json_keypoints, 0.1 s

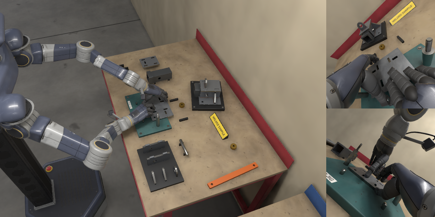R 615 -47 42, 70 25 -67, 63 22 74, 24, tips 15 27 124, 24 66 126, 6 66 125, -10 40 66, -22 39 59. L 658 1 43, -2 0 -100, -100 -3 2, 96, tips 15 21 118, 22 -115 119, 4 -115 121, -13 -116 117, -28 -113 96. Base. Camera 367 -983 1197, 21 61 -76, 94 -33 0
{"right": {"points": [530.7, -77.2, 122.6, 600.9, -52.2, 26.1, 628.4, -42.4, 58.5], "thumb": [14.7, 27.5, 124.3], "index": [23.6, 66.1, 125.5], "middle": [5.9, 66.2, 125.0], "ring": [-9.9, 40.0, 65.9], "little": [-21.5, 38.9, 59.3]}, "left": {"points": [659.4, 0.7, 163.3, 599.6, -0.5, 44.2, 715.5, 3.0, 42.4], "thumb": [15.3, 21.2, 117.7], "index": [21.6, -114.9, 119.2], "middle": [4.0, -114.9, 120.7], "ring": [-12.9, -116.1, 116.9], "little": [-27.8, -112.6, 96.1]}, "base": [0.0, 0.0, 0.000]}

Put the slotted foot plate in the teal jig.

{"right": {"points": [530.8, -77.1, 122.5, 600.9, -52.2, 25.8, 628.7, -42.3, 58.6], "thumb": [14.7, 27.0, 124.3], "index": [23.6, 66.5, 125.4], "middle": [5.9, 67.0, 125.7], "ring": [-10.0, 39.9, 65.9], "little": [-21.3, 38.9, 59.3]}, "left": {"points": [660.9, 1.1, 161.4, 599.6, -0.7, 43.1, 715.6, 2.7, 39.9], "thumb": [15.3, 21.4, 117.6], "index": [21.5, -114.9, 119.2], "middle": [4.0, -115.6, 120.8], "ring": [-12.8, -116.1, 116.9], "little": [-27.7, -112.2, 96.3]}, "base": [-0.2, 0.0, 0.000]}
